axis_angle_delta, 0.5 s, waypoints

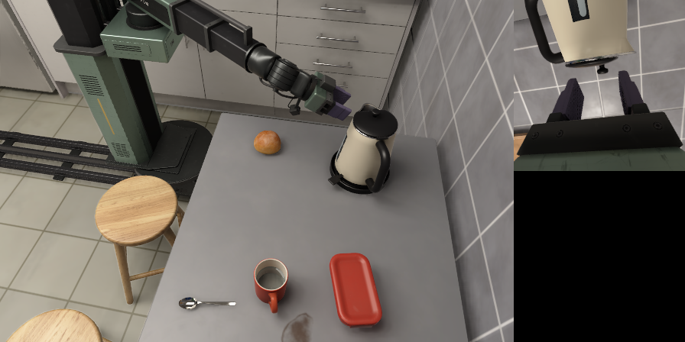R 752 -384 252, 89 4 -44, -5 100 -1, 52. Camera 667 -1144 896, -12 61 -78, 98 19 -1

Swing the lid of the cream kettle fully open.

position: 6.0 0.3 1.2; rotation: 0.22 -0.90 0.38 4.5
